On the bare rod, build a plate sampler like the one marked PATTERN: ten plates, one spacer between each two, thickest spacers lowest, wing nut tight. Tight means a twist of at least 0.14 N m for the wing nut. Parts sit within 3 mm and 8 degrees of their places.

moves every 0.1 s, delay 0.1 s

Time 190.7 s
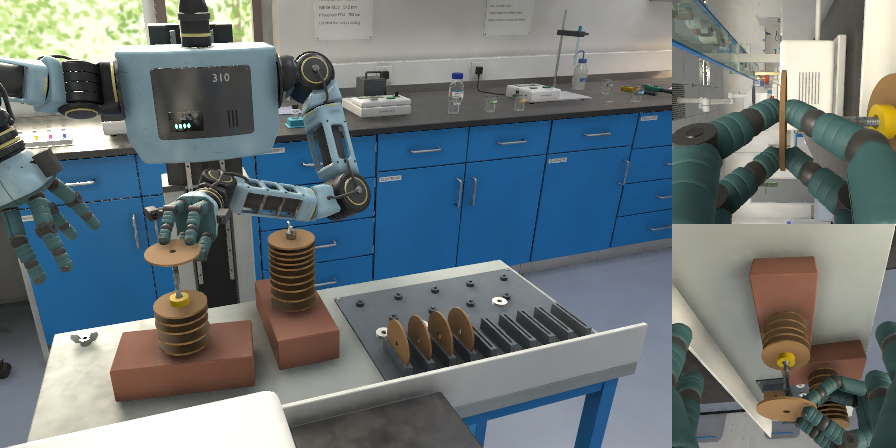C524 R407580413537593505485500599112t519434631i519566631m481566631r481434631e333527465 L441585426497500400500600500000t518506630i519492631m481493631r481506630e502603526

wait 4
L502500502
hold
hold
L501499501
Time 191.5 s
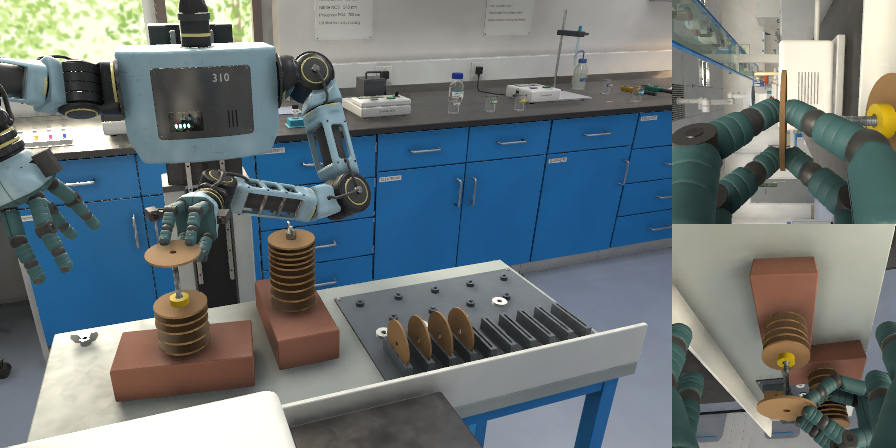C524 R407580413537593505485500599112t519434631i519566631m481566631r481434631e333527465 L441585426497500400500600500000t518506630i519492631m481493631r481506630e502603526

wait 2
L501500501t500486493i500524486m500523487r500480488
L500502501
L500505501
L500508502
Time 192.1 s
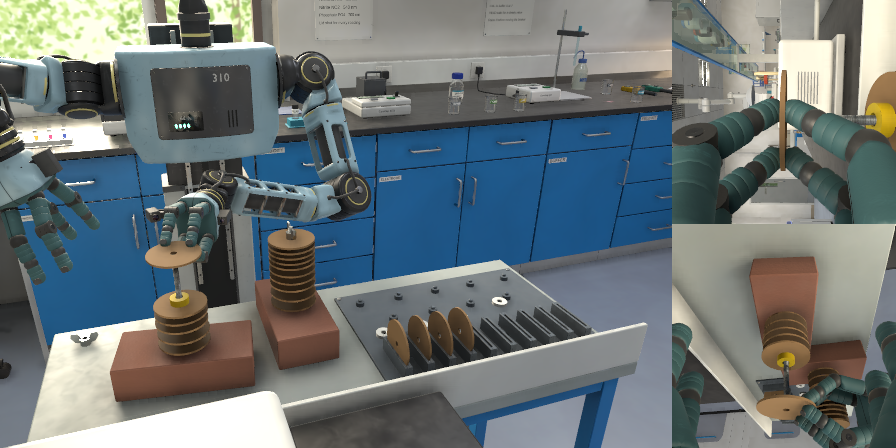C524 R407580413537593505485500599112t519434631i519566631m481566631r481434631e333527465 L441586426497500400500600500000t518506631i519492631m481493631r481506630e502603526

L501509502
L501509501
hold
hold
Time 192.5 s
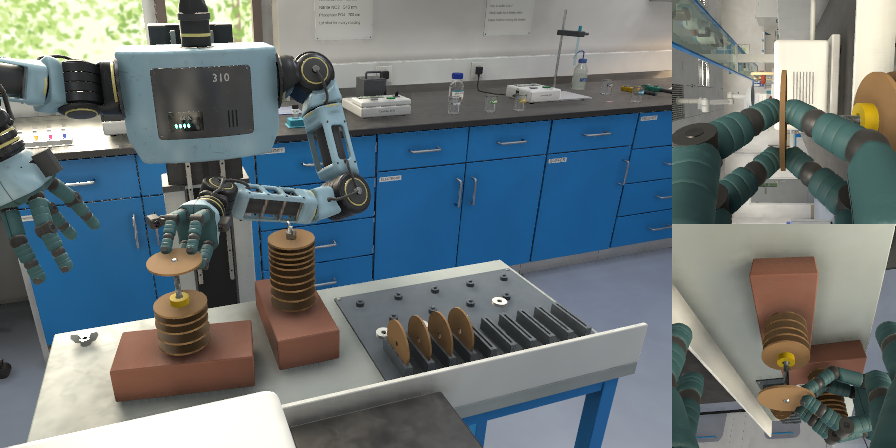C524 R407579413537593505485500599112t519434631i519566631m481566631r481434631e333527465 L441589426497500400500600500000t518506631i519492631m481493631r481506630e502604528

L500500502
hold
hold
L501505501505500500500
L501510501510500499500
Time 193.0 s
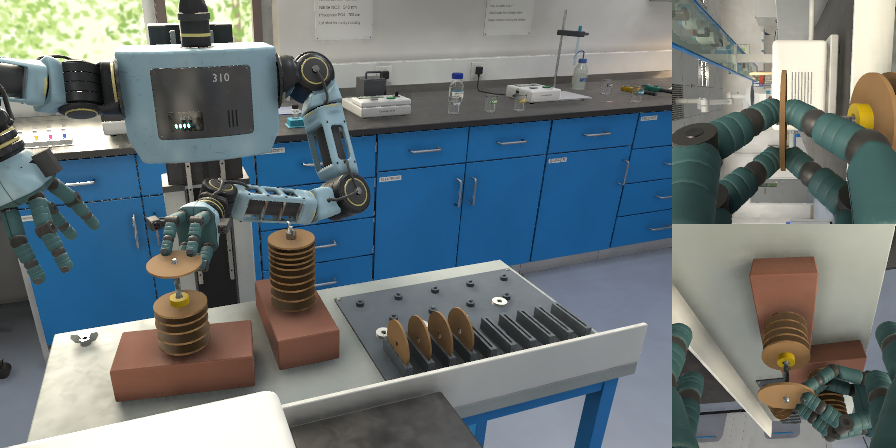C524 R407580413537593505485500599112t519434631i519566631m481566631r481434631e333527465 L441589426497500400500600500000t518506631i519492631m481493631r481506630e501604528

L501515500515500499500
L501517500516500499500
L501517500516500500500
L501514501514500500500
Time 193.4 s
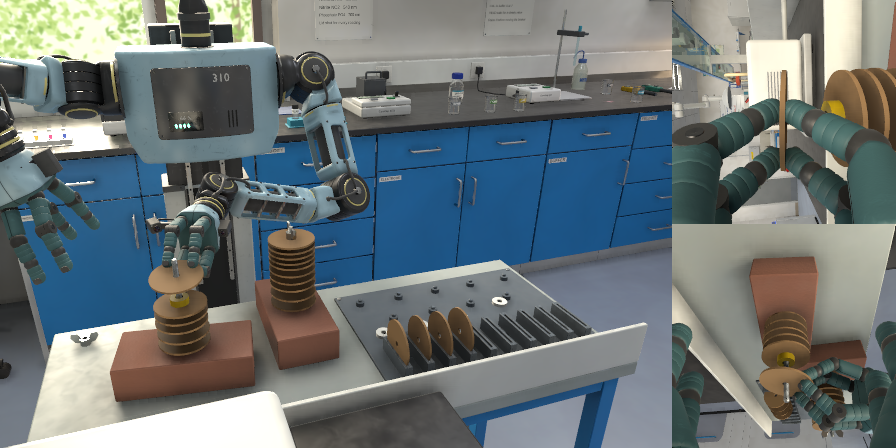C524 R407580413537593505485500599112t519434631i519566631m481566631r481434631e333527465 L441595426497517402501599517000t518506631i519492631m481493631r481506630e501604526

L500509501509500500500
hold
hold
L501499501501500500500
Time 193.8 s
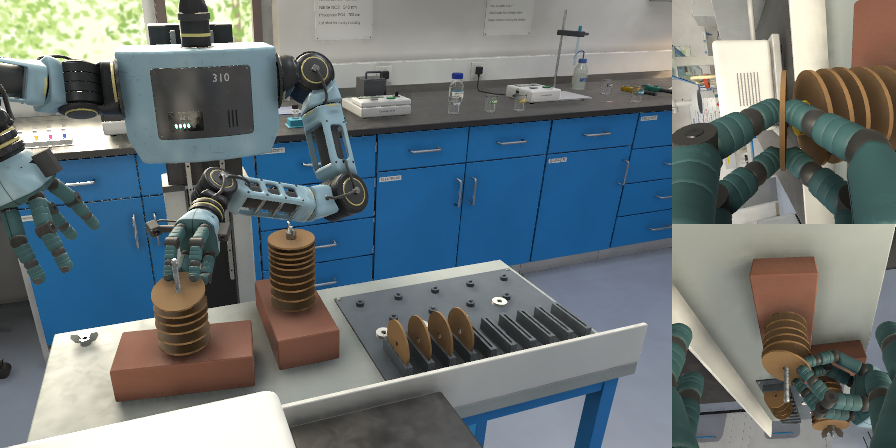C524 R407580413537593505485500599112t519434631i519566631m481566631r481434631e333527465 L441599426497527404501596527000t518506631i519492631m481493631r481506630e500603525

hold
hold
hold
L501498505t500490496i500518490m500518491r500484492
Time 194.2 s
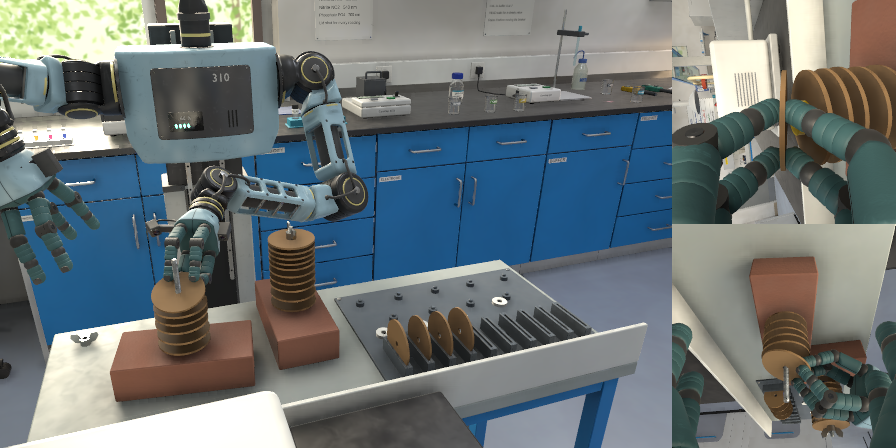C524 R407579413537593505485500599112t519434631i519566631m481566631r481434631e333527465 L441599426497528404501596528000t518506631i519492631m481493631r481506630e500603525

L501495510t500497498i500507497m500506497r500494497e504500501
L501490518t500501500i500499500m500499500r500501500e506500503
L502481527t500503500i500497500m500497500r500503500
L505466532500500499500t500504500i500495500m500495500r500504500
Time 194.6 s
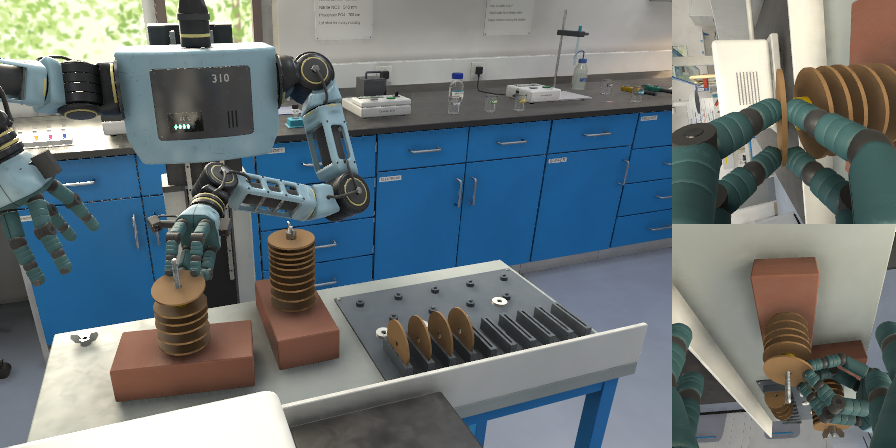C524 R407580413537593506485500599112t519434631i519566631m481566631r481434631e333527465 L441597429497528404501596528001t518508631i519491631m481491631r481508631e501603526

L510451529501501497500t500516500i500484500m500484500r500516500
L528447520505504490500t500516500i500485500m500485500r500516500
L547451512509508482500i500488500m500488500e538473484
L562458509511511477500e552464487
